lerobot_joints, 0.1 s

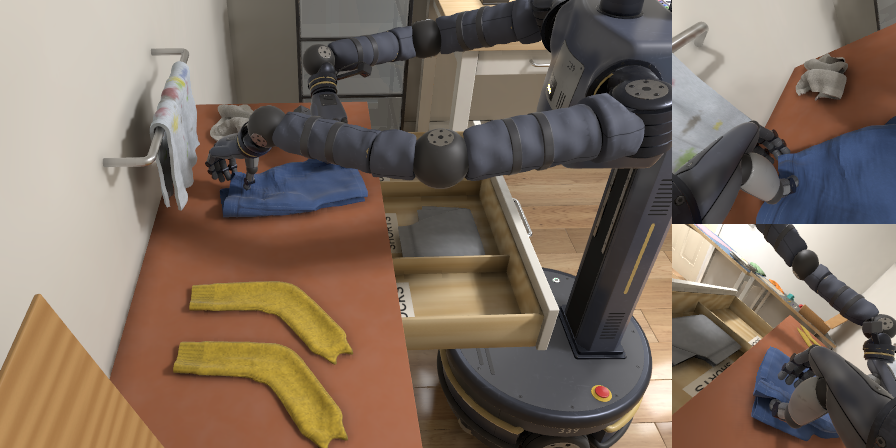R joints 62 32 -61 75 117 -71 -71, 549 -56 783, -6 35 -93, -16 92 36, 30, tips 15 24 124, 21 69 125, 4 70 125, -13 70 122, -28 71 109. L joints 82 11 -82 40 97 -46 -25, 755 41 791, 8 -9 -99, -69 71 -12, 31, tips 15 -24 124, 21 -70 125, 4 -70 126, -13 -69 122, -28 -72 109. Torso joints 533. Base. Camera 573 1121 1550, -1 -77 -63, -100 1 0
{"right_j1.pos": 62.2, "right_j2.pos": 31.9, "right_j3.pos": -61.4, "right_j4.pos": 74.9, "right_j5.pos": 117.4, "right_j6.pos": -71.4, "right_j7.pos": -70.6, "right_grip.pos": 32, "right_thumb_x.pos": 15.2, "right_thumb_y.pos": 24.0, "right_thumb_z.pos": 124.3, "right_index_x.pos": 20.7, "right_index_y.pos": 69.0, "right_index_z.pos": 124.9, "right_middle_x.pos": 3.8, "right_middle_y.pos": 69.6, "right_middle_z.pos": 125.3, "right_ring_x.pos": -12.5, "right_ring_y.pos": 69.8, "right_ring_z.pos": 121.5, "right_little_x.pos": -28.0, "right_little_y.pos": 71.4, "right_little_z.pos": 109.1, "left_j1.pos": 81.7, "left_j2.pos": 11.4, "left_j3.pos": -82.1, "left_j4.pos": 40.0, "left_j5.pos": 96.8, "left_j6.pos": -46.4, "left_j7.pos": -24.8, "left_grip.pos": 32, "left_thumb_x.pos": 15.3, "left_thumb_y.pos": -23.9, "left_thumb_z.pos": 124.4, "left_index_x.pos": 20.7, "left_index_y.pos": -69.5, "left_index_z.pos": 125.4, "left_middle_x.pos": 4.5, "left_middle_y.pos": -69.9, "left_middle_z.pos": 125.5, "left_ring_x.pos": -12.7, "left_ring_y.pos": -69.5, "left_ring_z.pos": 121.8, "left_little_x.pos": -27.7, "left_little_y.pos": -71.9, "left_little_z.pos": 109.2, "t1.pos": 533.0, "forward.pos": 0.0, "left.pos": 0.0, "turn_left.pos": 0.0}

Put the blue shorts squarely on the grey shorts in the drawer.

{"right_j1.pos": 66.0, "right_j2.pos": 32.6, "right_j3.pos": -65.5, "right_j4.pos": 76.2, "right_j5.pos": 114.3, "right_j6.pos": -71.8, "right_j7.pos": -67.0, "right_grip.pos": 32, "right_thumb_x.pos": 15.1, "right_thumb_y.pos": 23.8, "right_thumb_z.pos": 124.3, "right_index_x.pos": 20.7, "right_index_y.pos": 68.9, "right_index_z.pos": 125.0, "right_middle_x.pos": 3.7, "right_middle_y.pos": 69.6, "right_middle_z.pos": 125.3, "right_ring_x.pos": -12.9, "right_ring_y.pos": 69.8, "right_ring_z.pos": 121.2, "right_little_x.pos": -28.0, "right_little_y.pos": 71.5, "right_little_z.pos": 109.1, "left_j1.pos": 81.8, "left_j2.pos": 11.9, "left_j3.pos": -83.2, "left_j4.pos": 42.6, "left_j5.pos": 95.0, "left_j6.pos": -44.6, "left_j7.pos": -20.8, "left_grip.pos": 32, "left_thumb_x.pos": 15.2, "left_thumb_y.pos": -23.8, "left_thumb_z.pos": 124.4, "left_index_x.pos": 20.8, "left_index_y.pos": -69.9, "left_index_z.pos": 125.5, "left_middle_x.pos": 4.0, "left_middle_y.pos": -70.2, "left_middle_z.pos": 125.7, "left_ring_x.pos": -12.7, "left_ring_y.pos": -69.5, "left_ring_z.pos": 121.6, "left_little_x.pos": -27.3, "left_little_y.pos": -71.2, "left_little_z.pos": 109.3, "t1.pos": 532.6, "forward.pos": 0.0, "left.pos": 0.0, "turn_left.pos": 0.0}
